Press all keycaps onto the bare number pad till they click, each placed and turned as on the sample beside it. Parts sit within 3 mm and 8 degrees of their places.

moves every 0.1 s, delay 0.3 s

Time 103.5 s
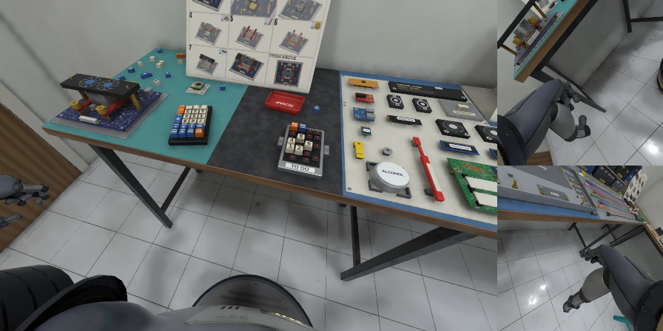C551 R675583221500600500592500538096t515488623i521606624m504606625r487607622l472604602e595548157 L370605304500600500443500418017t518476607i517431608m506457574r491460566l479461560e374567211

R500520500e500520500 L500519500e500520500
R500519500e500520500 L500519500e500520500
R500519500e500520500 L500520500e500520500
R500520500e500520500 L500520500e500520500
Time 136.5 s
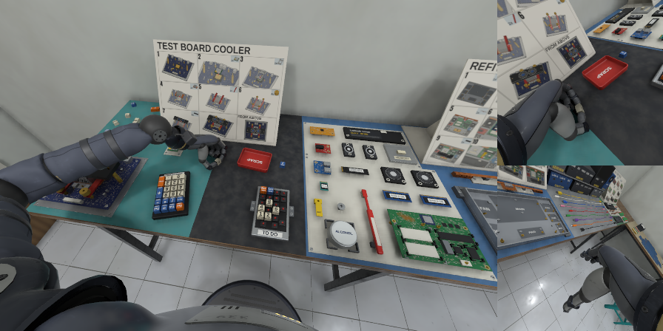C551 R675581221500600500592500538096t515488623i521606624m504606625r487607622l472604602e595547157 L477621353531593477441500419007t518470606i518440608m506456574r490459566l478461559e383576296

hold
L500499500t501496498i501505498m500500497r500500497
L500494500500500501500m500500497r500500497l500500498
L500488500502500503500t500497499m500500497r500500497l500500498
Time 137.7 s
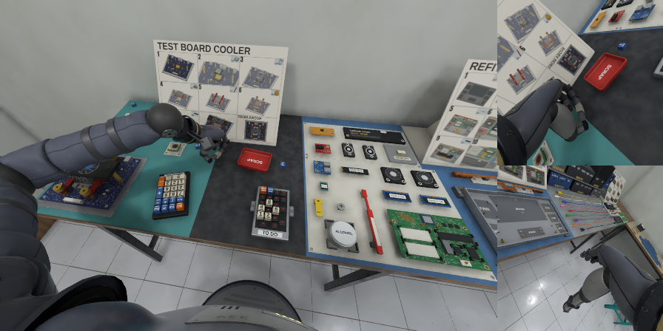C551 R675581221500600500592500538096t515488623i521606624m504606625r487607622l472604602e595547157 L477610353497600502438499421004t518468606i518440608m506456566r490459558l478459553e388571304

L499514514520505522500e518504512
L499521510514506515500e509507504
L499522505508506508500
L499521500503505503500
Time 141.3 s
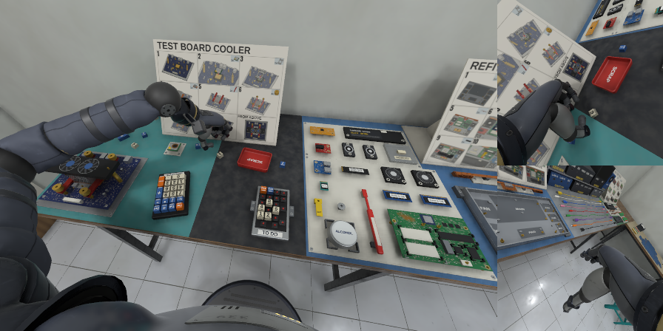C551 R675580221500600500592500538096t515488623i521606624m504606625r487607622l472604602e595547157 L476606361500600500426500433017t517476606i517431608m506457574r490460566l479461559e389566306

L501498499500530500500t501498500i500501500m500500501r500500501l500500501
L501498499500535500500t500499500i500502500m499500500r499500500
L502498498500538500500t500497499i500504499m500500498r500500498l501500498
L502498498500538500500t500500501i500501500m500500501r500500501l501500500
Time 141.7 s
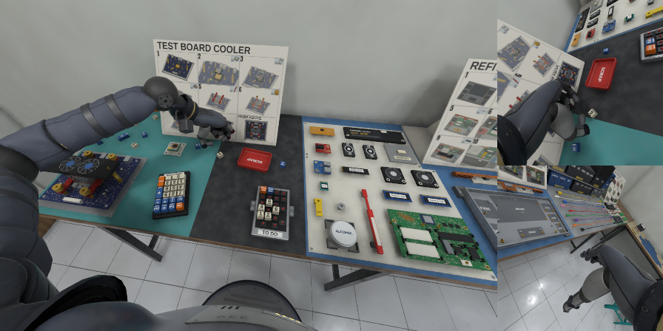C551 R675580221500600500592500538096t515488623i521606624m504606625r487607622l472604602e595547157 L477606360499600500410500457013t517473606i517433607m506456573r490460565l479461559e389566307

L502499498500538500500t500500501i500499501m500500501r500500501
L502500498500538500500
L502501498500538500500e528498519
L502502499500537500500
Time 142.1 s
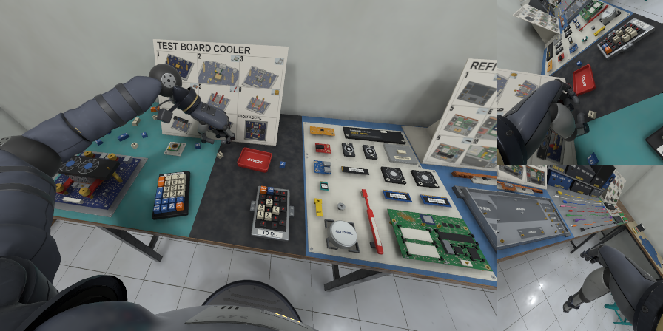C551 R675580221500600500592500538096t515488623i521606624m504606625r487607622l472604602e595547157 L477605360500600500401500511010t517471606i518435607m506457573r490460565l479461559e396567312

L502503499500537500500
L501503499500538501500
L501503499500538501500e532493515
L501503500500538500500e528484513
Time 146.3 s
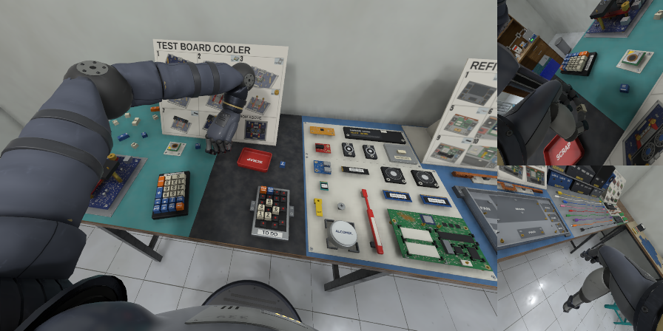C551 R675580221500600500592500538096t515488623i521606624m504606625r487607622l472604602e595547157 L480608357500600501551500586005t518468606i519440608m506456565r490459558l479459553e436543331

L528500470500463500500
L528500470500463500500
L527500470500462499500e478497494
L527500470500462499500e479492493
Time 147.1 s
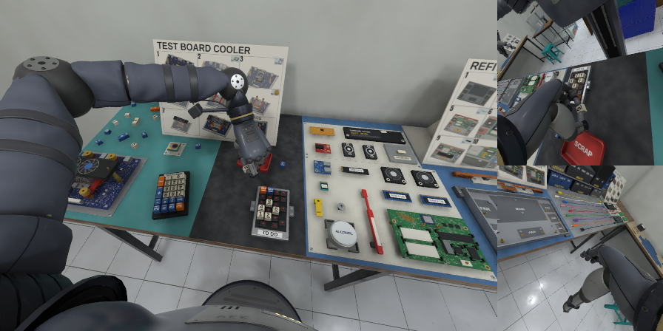C551 R675580221500600500592500538096t515488623i521606624m504606625r487607622l472604602e595547157 L502604332499600500447499585005t518468606i519440608m506456564r490458558l479459553e421540327

L522509476501469499500e514465496
L518510481500475499500e525461496
L512509486500482499500e528463495
L508507491500487499500e525470494
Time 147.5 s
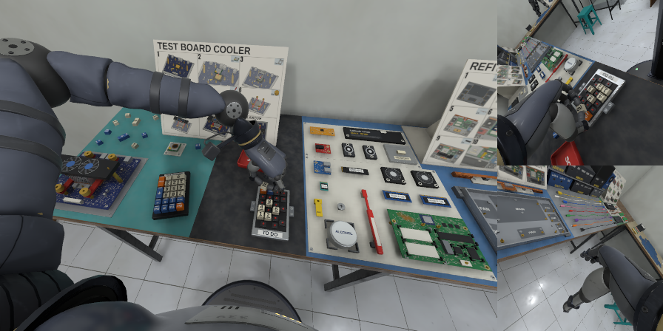C551 R675581221500600500592500538096t515488623i521606624m504606625r487607622l472604602e595547157 L513606320499600500411499545005t518468606i519440608m506456564r490458558l479459553e420532325

L503504495500493499500e515483496
Le505493498
hold
hold
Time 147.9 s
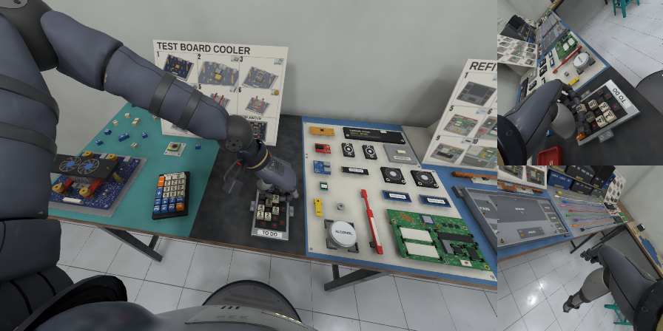C551 R675581221500600500592500538096t515488623i521606624m504606625r487607622l472604602e595547157 L519610313500600500402500517005t518468606i519440608m506456564r490458558l479459553e430517323

hold
hold
L501502500500501500500
L501505500
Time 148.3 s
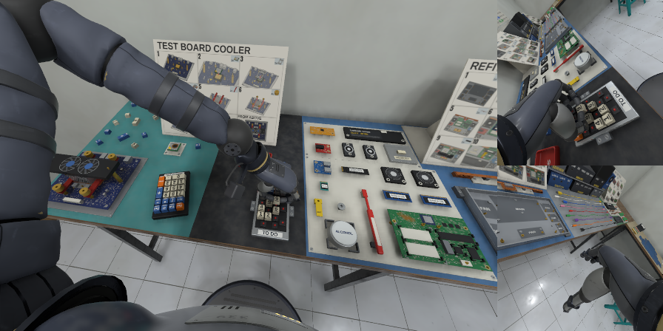C551 R675580221500600500592500538096t515488623i521606624m504606625r487607622l472604602e595547157 L519610313500600500401500515005t518468606i519440608m506456564r490458558l479459553e432515322

L500506500500501500500
L500506500
hold
L500502500t499498499r500499500
Lt500499500i500501500r500499500
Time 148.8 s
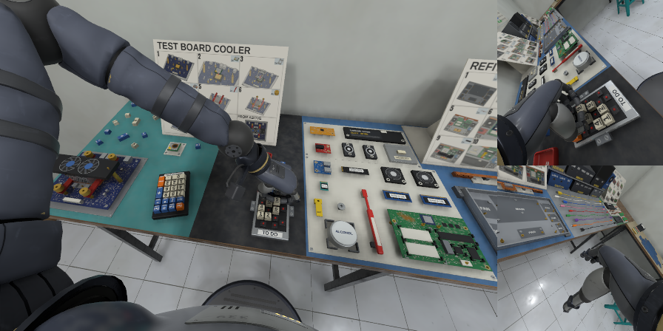C551 R675580221500600500592500538096t515488623i521606624m504606625r487607622l472604602e595547157 L520612313500600500401500517005t518468606i519440608m506456564r490458558l479459553e433516323

Lt500501500i500499500r500501500
Lt500502500i500498500r500501500
hold
hold
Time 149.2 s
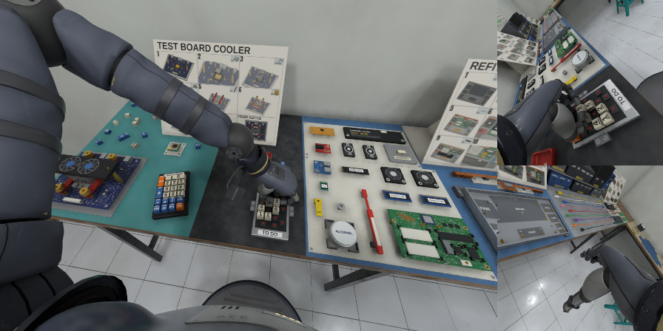C551 R675580221500600500592500538096t515488623i521606624m504606625r487607622l472604602e595547157 L520613313500600500401500517005t518468607i518440608m506456564r490458558l479459553e433517324

Lt500504500i499496500
L500497500t499512500i498488500m500501505r500500503l500502502
L498494500500500502500t499512500m500500506r500501504l500502503
L487492503502500509500t499506500i499493499m500500506l501502503
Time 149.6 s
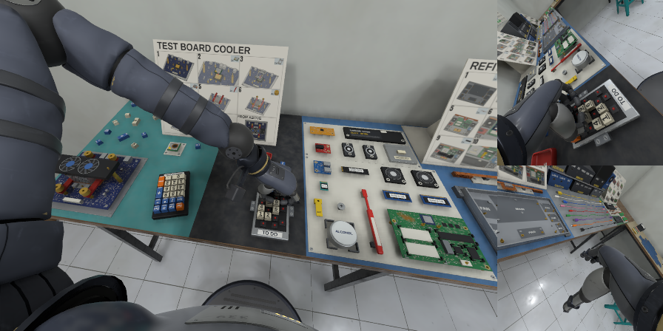C551 R675580221500600500592500538096t515488623i521606624m504606625r487607622l472604602e595547157 L520613313500600500401500517008t518469606i518438608m506456564r490459558l479459552e433517324

L477492505503500515500m500500505l501501503
L482495504502500511500m500501504r500500502l500500502
Lt500499500l500500502
L499500500500500501500r500500502l500500502
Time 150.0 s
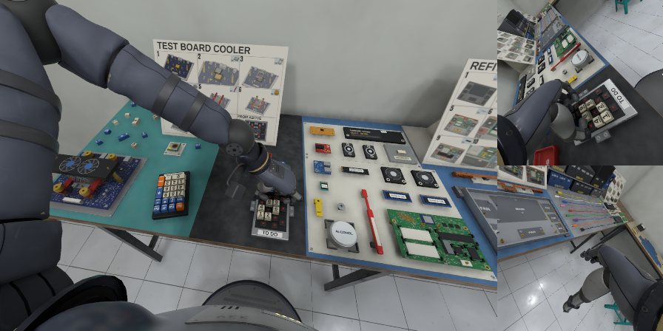C551 R675580221500600500592500538096t515488623i521606624m504606625r487607622l472604602e595547157 L517611313494600501402494517025t517481606i517427608m506456570r491460561l479461555e432515322

Lr500500502
Ll500500502
Lr499500502
hold
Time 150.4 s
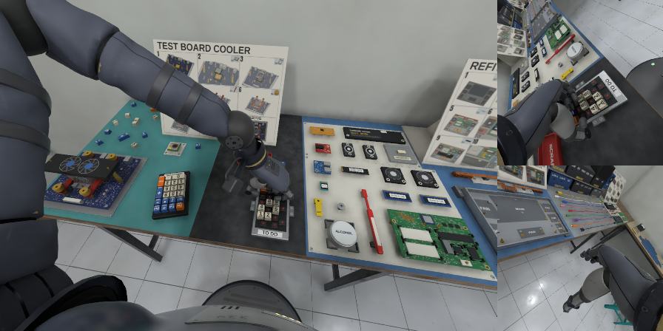C551 R675580221500600500592500538096t515488623i521606624m504606625r487607622l472604602e595547157 L512610315485599503403484517023t517480606i517427607m506457574r491460563l479461558e432512321

Lr500500501
L500501500
L500504500
L499508501
L499511501
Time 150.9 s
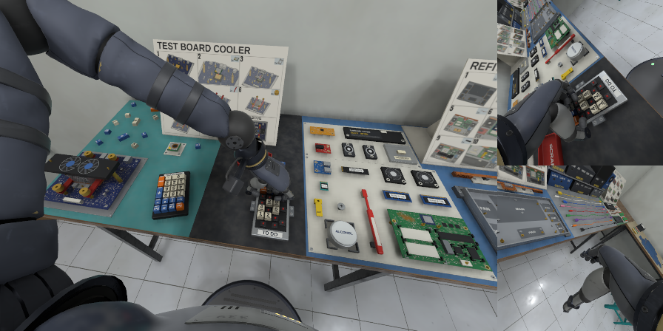C551 R675580221500600500592500538096t515488623i521606624m504606625r487607622l472604602e595547157 L512610314485599503403484517023t517479606i517427607m506457574r490460566l479461560e432512321

L499512500e501510505
L497514500
L496516500i499498503
L495516500i499497505
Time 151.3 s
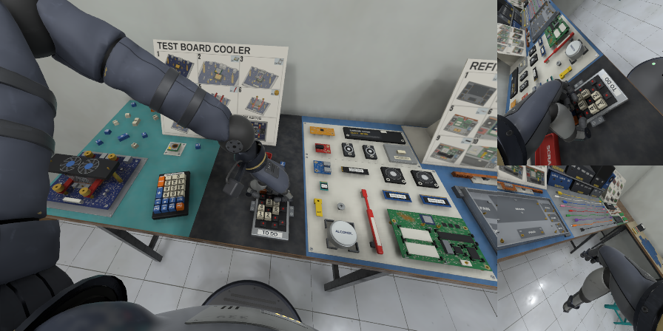C551 R675581221500600500592500538096t515488623i521606624m504606625r487607622l472604602e595547157 L513612315485599503403485517022t517479606i517428606m506457574r490460566l479461560e433513322

Li498495508
L493514500499501504500i498494509
Li498492510
Li498491510
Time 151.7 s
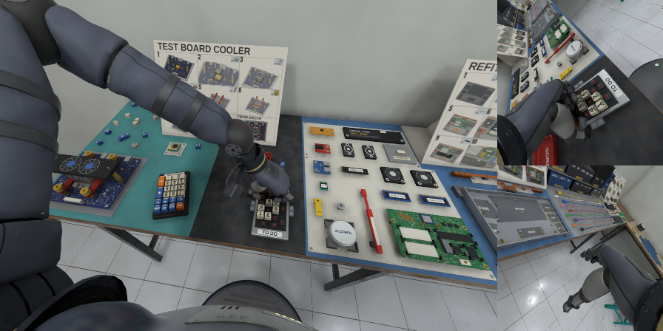C551 R675581221500600500592500538096t515488623i521606624m504606625r487607622l472604602e595547158 L513614315488599503402488516021t517479606i518431602m506457574r490460566l479461560e432516324

L493513500i497490510
L495502500i497490510
L497491501500500503500t501496500i499498507
L501487502499496495500t500495500i500504501
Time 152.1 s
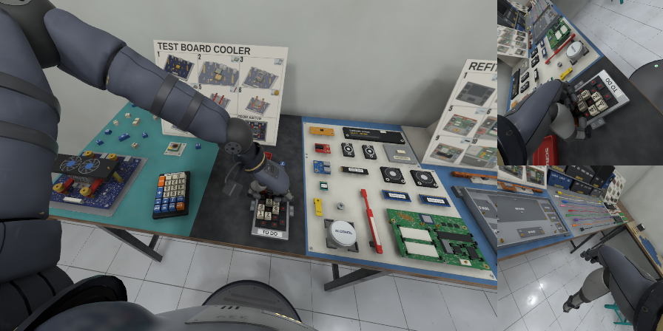C551 R675581221500600500592500538096t515488623i521606624m504606625r487607622l472604602e595547158 L513613315489599502402488517021t517479606i517430604m506457574r490460566l479461560e431517324

L503485505499492487500t500495500i501504497
L489486511499486490500t500497500i501504497e465504491
L471489519500481496500i501503499e453511487
L456494527500476499500e441523481
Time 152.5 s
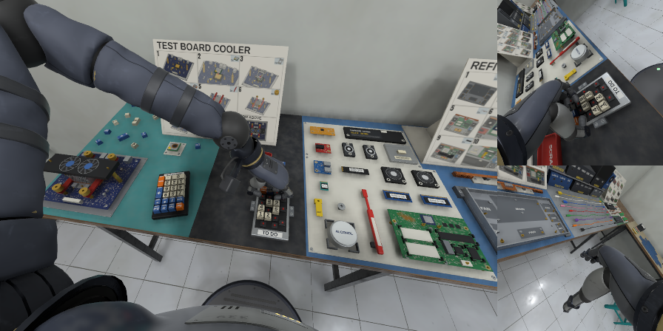C551 R675580221500600500592500538096t515488623i521606624m504606625r487607622l472604602e595547157 L513609315493600500401493513017t517476606i517430610m506457574r490460566l479461560e427516322

L449497532500472500500t500502500e437531475
L446499533500470500500t500499499i500504498m500500499r500500499l500499498e440533469
L445500533500469501500t500498500i499500500m500499501r499500500l501500500
L446500533500470501500t500498499i500502499m500499500l501500500
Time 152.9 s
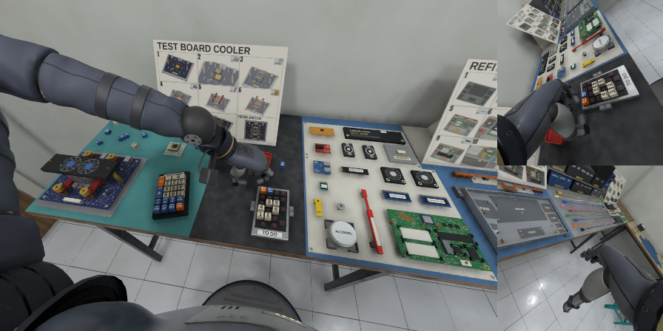C551 R675581221500600500592500538096t515488623i521606624m504606625r487607622l472604602e595547157 L500605324501600500402500482013t517473607i518433608m506457574r490460566l479461560e407522316

L447500533500470501500t501499500i500499500m500500501r500500501l500500501
L446500533500470501500i500499500e472521470
L445500533500470501500t500500501e478518473
L445501533500470501500e483512477
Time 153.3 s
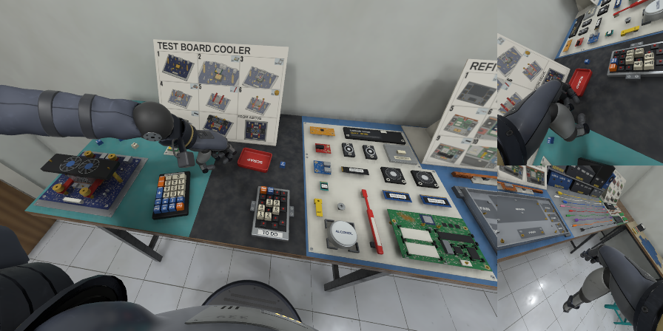C551 R675580221500600500592500538096t515488623i521606624m504606625r487607622l472604602e595547157 L477605339501600500419500441012t517472606i518435607m506456574r490460566l479461559e385533303

L447500533500470501500e490507484
L447500534500470501500e492503487
L447500534501470500500e495502491
L446499533501470500500
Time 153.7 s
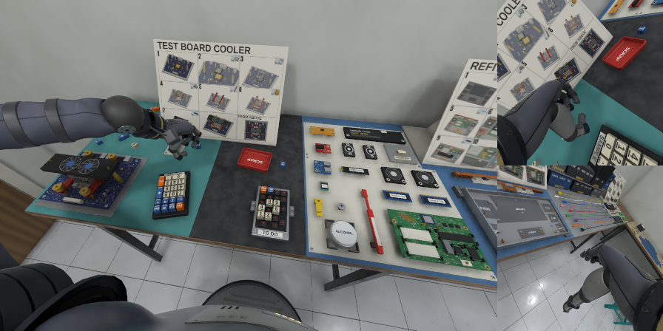C551 R676580221500600500592500538096t515488623i521606624m504606625r487607622l472604602e595547157 L454605353501600499453500412012t517472607i518434607m506457574r490460566l478461560e375540291

L446500533500470501500
L447501533500470501500
L449502533500471501500
L455505529500474501500e508497514
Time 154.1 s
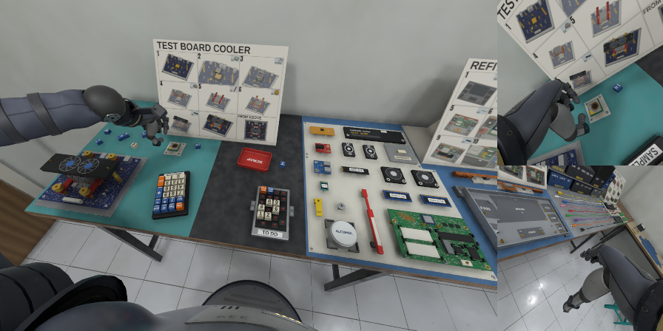C551 R675580221500600500592500538096t515488623i521606624m504606625r487607622l472604602e595547157 L430604368501600500497500400012t517472607i517434608m506457574r490460566l478461560e373541286

L462508524500478501500e509496515
R500500500 L474510517500484501500e508498513
L484510511500489500500e506501510
L493506505e503501505
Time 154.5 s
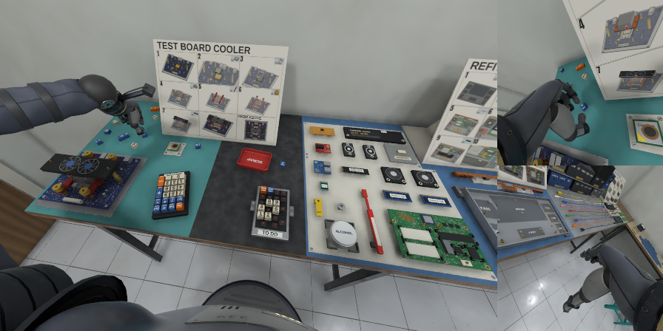C551 R675580221500600500592500538096t515488623i521606624m504606625r487607622l472604602e595547157 L409606381501600500537499407012t517472607i517434608m506457574r490460566l478461560e375541290

L498501502
L500500500501500501500
hold
hold
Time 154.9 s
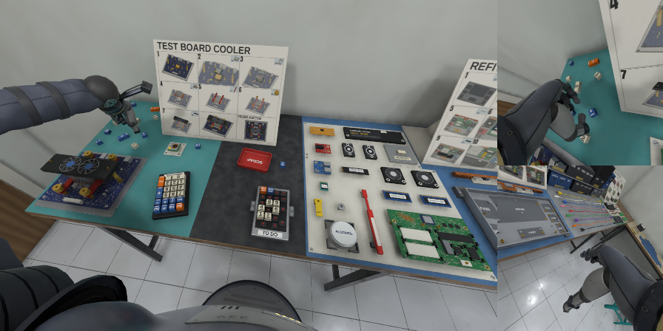C551 R675581221500600500592500538096t515488623i521606624m504606625r487607622l472604602e595547157 L403610385501600500549499413012t517472607i517434608m506457574r490460566l478461560e377541294

hold
L503508500
L506516500499501500500
L506521501
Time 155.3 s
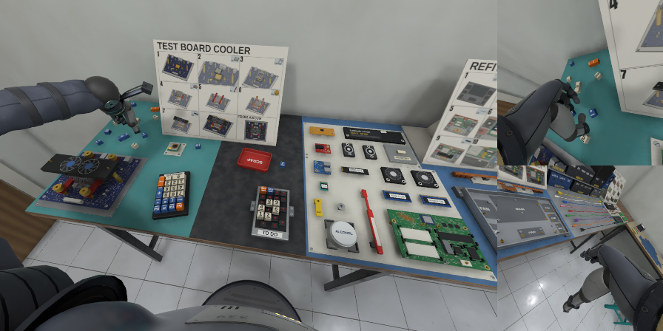C551 R675581221500600500592500538096t515488623i521606624m504606625r487607622l472604602e595547157 L403610385500600500550500413012t517472607i517434608m506457574r490460566l478461560e377541294

L503521501t500495499i500504500
L501516500i500505500
L501510499t500496500
Lt500498500i500505500
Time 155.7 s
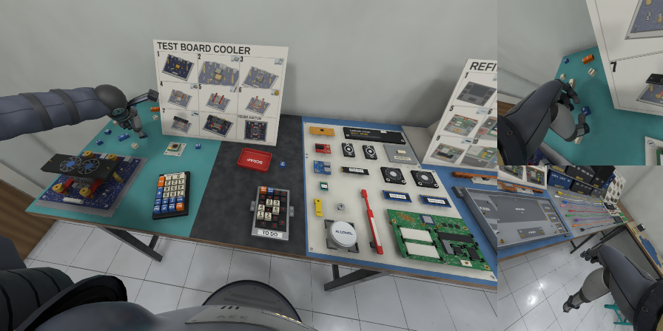C551 R675581221500600500592500538096t515488623i521606624m504606625r487607622l472604602e595547157 L405616385500600499549499413012t517472607i517434608m506457574r490460566l478461560e378542296

L500501500i500505500
Lt500503500i500501500
Lt500499498i500502498m500500498r500500498l501500498
Lt501498498m500500497r500500497l501500497
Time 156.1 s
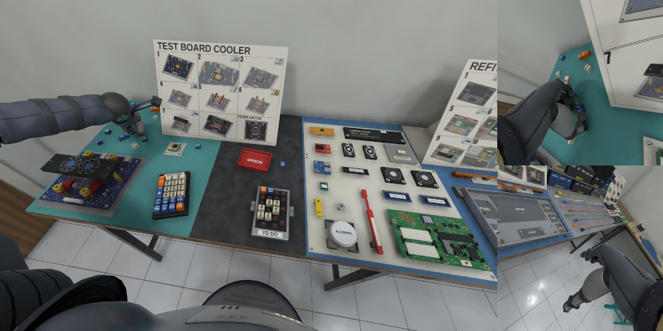C551 R675581221500600500592500538096t515488623i521606624m504606625r487607622l472604602e595547157 L405620385500600499549500413005t517467607i518439608m506457574r490460566l478461560e379544297

Lt501496498i501504498m500500497r500500497
Lt500497499m500500497r500500497l501500497
L500496500m500500497r500500497
L500491500m500500497r500500497l500500498
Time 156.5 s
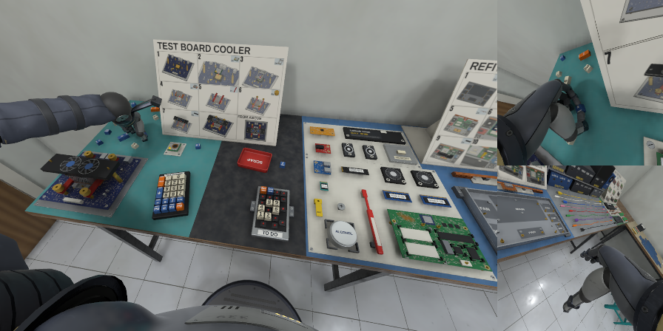C551 R676581221500600500592500538096t515488623i521606624m504606625r487607622l472604602e595547157 L405620385500600499549500413005t518468606i518439607m506457572r490460564l479461558e379544297

L501481499500501500500m500500497r500500497l500500498
L505473497500502500500e497490494
L517469491500504500500m500499497r500499498l500499498
L530472483500507500500
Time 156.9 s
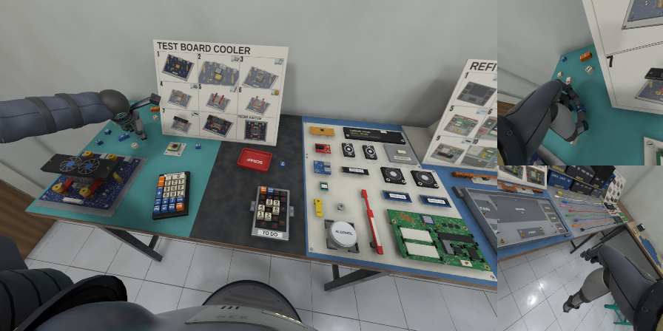C551 R675581221500600500592500538096t515488623i521606624m504606625r487607622l472604602e595547157 L405618385500600499549500413004t518468606i518440608m506457568r490460561l479461555e379544297

L543483475500508500500
L552493470500508500500r499499499l500499499e502495502
L556499468499509500500e506494508
L557499468499509500500e510493513
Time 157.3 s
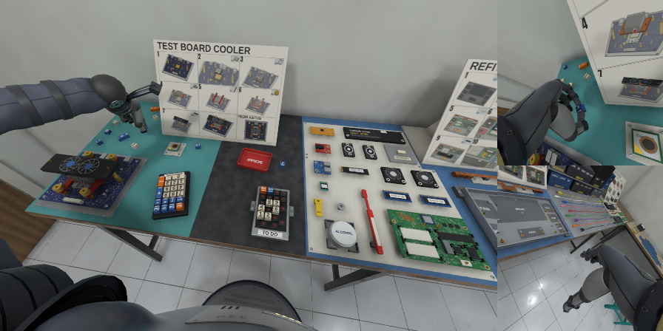C551 R675581221500600500592500538096t515488623i521606624m504606625r487607622l472604602e595547157 L414605380500600500542500409005t518468606i518440608m506456565r490459558l479460553e377540294

L557500467500509499500e513493516
L556500467500509499500e516493519
L556501467499509500500e522493525
L556501468499509500500e527491528
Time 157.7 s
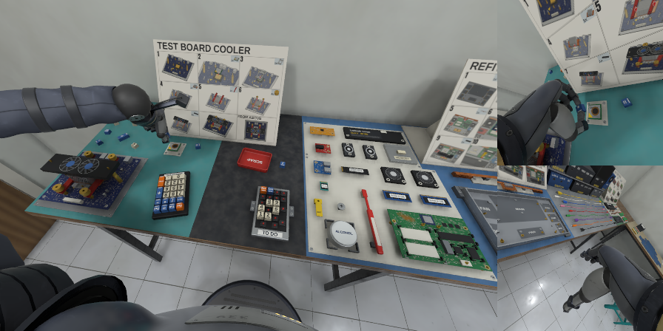C551 R675580221500600500592500538096t515488623i521606624m504606625r487607622l472604602e595547157 L438604365500600500530500405005t518468606i518440608m506456565r490459558l478459552e379538296

L556500468500509500500e533491530
L556500468500509500500e538492531
L556500468499509499500e543492530
L556500468499509499500e550493529
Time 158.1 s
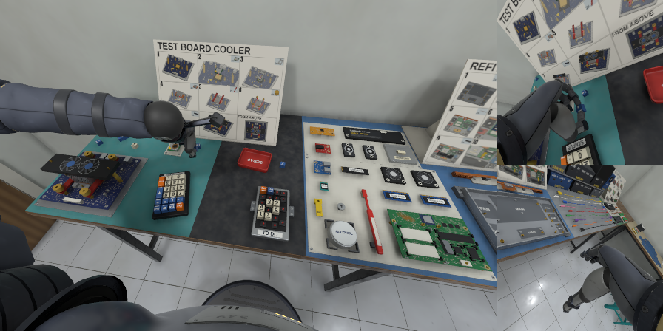C551 R676580221500600500592500538096t515488623i521606624m504606625r487607622l472604602e595547157 L462605351500600500517500401005t518468606i518440608m506456565r490459558l478459552e389534307

L556500467499509500500e555495528
L556500467500509500500e558497525
L555502468500509500500e560500520
L553504470500509500500e561503514
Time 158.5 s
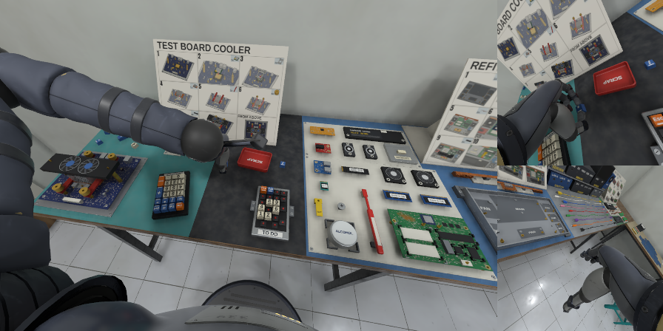C551 R675580221500600500592500538096t515488623i521606624m504606625r487607622l472604602e595547157 L486604337500600500503500400005t518468606i518440608m506456565r490459558l478459552e408531320

L545507474500507500500e552506510
L535510479499506499500e541508505
L525511485499505499500
L516510490500503500500
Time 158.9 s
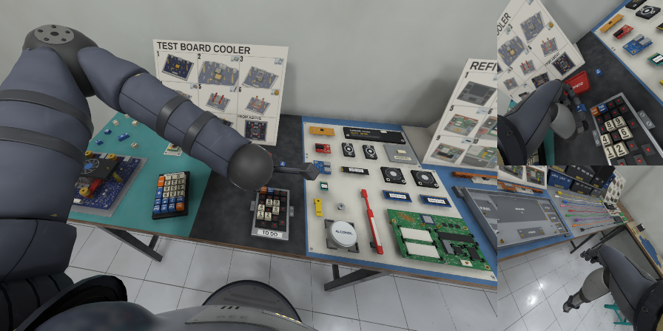C551 R675580221500600500592500538096t515488623i521606624m504606625r487607622l472604602e595547157 L509606323499600500490500400005t518468606i518440608m506456565r490459558l478459552e434531328

L508506495
L503502499500501499500
hold
hold
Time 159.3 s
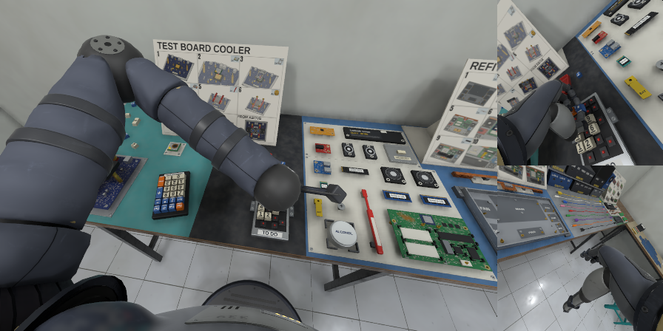C551 R675580221500600500592500538096t515488623i521606624m504606625r487607622l472604602e595547157 L519610317499600500485500401005t518468606i518440608m506456565r490459558l478459552e449534330

hold
hold
L499502500
L498504499501499500500
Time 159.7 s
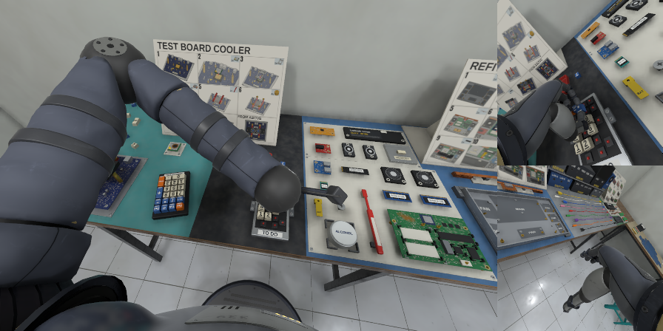C551 R676580221500600500592500538096t515488623i521606624m504606625r487607622l472604602e595547157 L520610317500600500484500401005t518468606i518440608m506456565r490459558l478459552e449535330

L499505499
L500505499
L500504500
Lt500498499i501503499r500499500
Lt500499500i500501500
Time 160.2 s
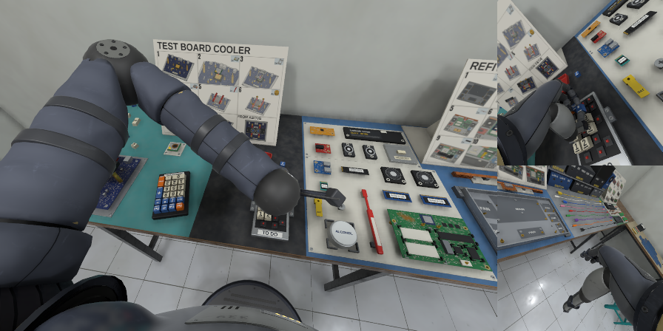C551 R675580221500600500592500538096t515488623i521606624m504606625r487607622l472604602e595547157 L519612317500600500485500401005t518468606i518440608m506456565r490459558l478459552e450536330

Lt500501500i500499500r500501500
L500497500t500503500i499498500r500501500
L499494498498500501500t500504500i500496499
L497492487491500502500t500505500i500495500
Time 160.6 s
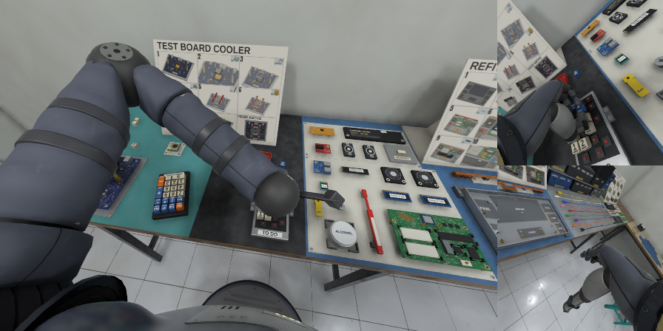C551 R675580221500600500592500538096t515488623i521606624m504606625r487607622l472604602e595547157 L519613317500600500485500401005t518467606i519440608m506456565r490458558l478459552e450536330

L495493478485500502500t499510502i499489500m500501505r500500503l500501502
L496496483488500501500m500500506r500500504l500502505
L498498493t499505500m500500506
Lm500500505r500500502l500500503e501497499
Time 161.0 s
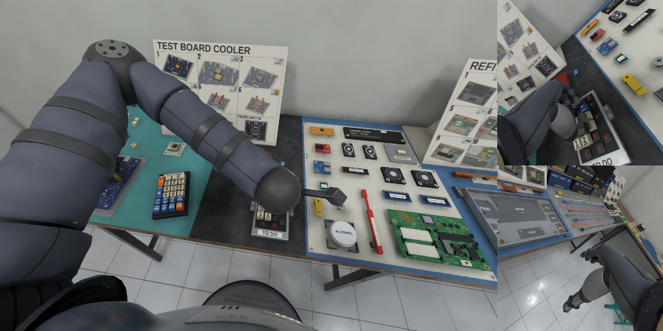C551 R675581221500600500592500538096t515488623i521606624m504606625r487607622l472604602e595547157 L519611315499600495485495401011t518472606i518436607m506456565r490459558l478459552e449535330

Lr500500502l501500502
Lr500500502
Li499500500m500500501r500500502l501500502
Lr500500502
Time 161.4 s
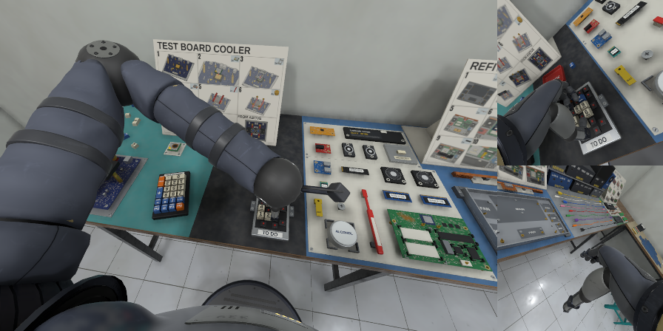C551 R675580221500600500592500538096t515488623i521606624m504606625r487607622l472604602e595547157 L518610310498599484485484402023t517480607i517427608m506456572r490459562l478461557e447536330

hold
L500501500r500500501l500500501
L500505500r500501501
L499509500
L499511500500501500500
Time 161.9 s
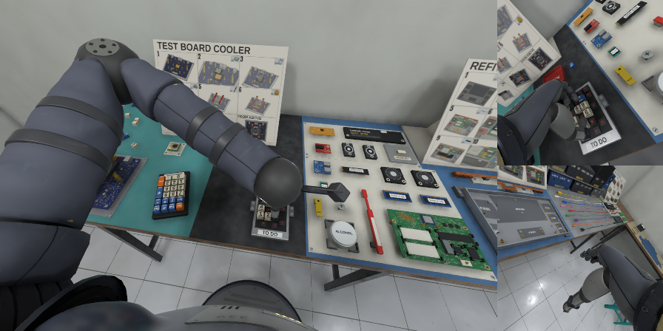C551 R675580221500600500592500538096t515488623i521606624m504606625r487607622l472604602e595547157 L518610310498599485485484402023t517480607i516427608m506457574r490459565l479461559e447535330

L500512499
L500515498
L500517497
L500516496i499497505
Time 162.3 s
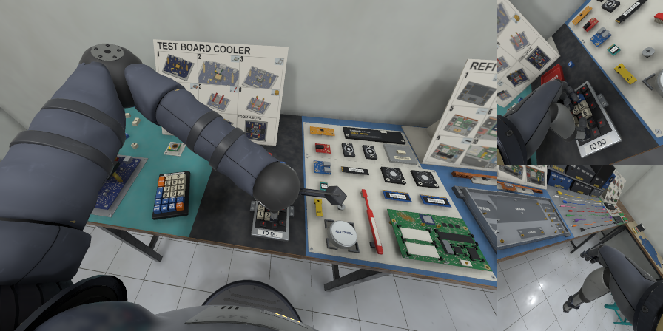C551 R676580221500600500592500538096t515488623i521606624m504606625r487607622l472604602e595547157 L518612310498599486484485402022t517480607i517428606m506457574r490460566l478461560e447537331

Li499496507
Li498495509
Li498494510
L500512495i498493510
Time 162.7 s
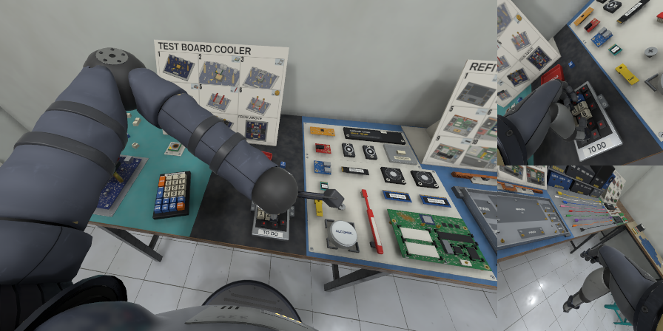C551 R676580221500600500592500538096t515488623i521606624m504606625r487607622l472604602e596547158 L518614311499599488485488402022t517480607i518430602m506457574r490460566l478461560e448539331

L500502496i498492510
L501491500497501503500t501495500i499499507e499491499
L503487514505501501500i501504501e500485498
L505485529513501499500t501495500i501504497e499485498
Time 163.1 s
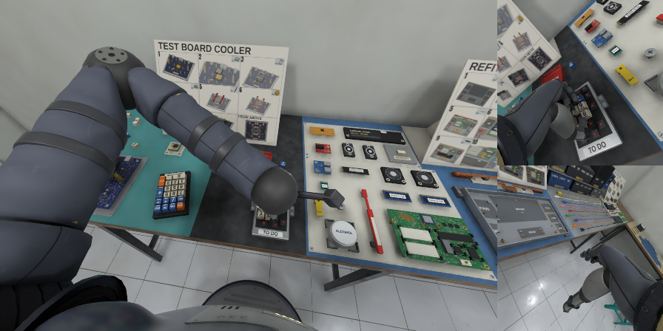C551 R676580221500600500592500538096t515488623i521606624m504606625r487607622l472604602e596547158 L518613311500599488485488402022t517480607i517429606m506457574r490460566l478461560e448538331

L506487536510501498500i501505497e493489498
L508489539504501499500e488493499
L510494547501502500500t500499500e487497500
L511499552500503500500t499502499e491502500
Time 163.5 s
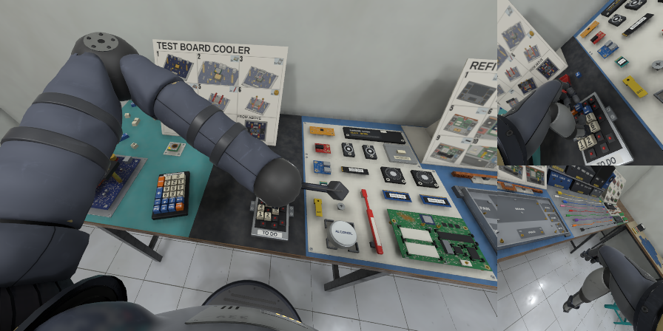C551 R675580221500600500592500538096t515488623i521606624m504606625r487607622l472604602e595547157 L519607318499600499483499401016t518474607i517431608m506457574r490460566l478461560e448533330

L510504549500503500500t499499499i500504499m500500498r500500499l500500498e495506501
L508508540t500501500i500501500m500499500r500499500l501500500e500509502
L506510528t500497499i500503499m500500499r500500499l501500499e502509502
L504510518501501499500t501499500i500499500m500500501r500500501l500500501
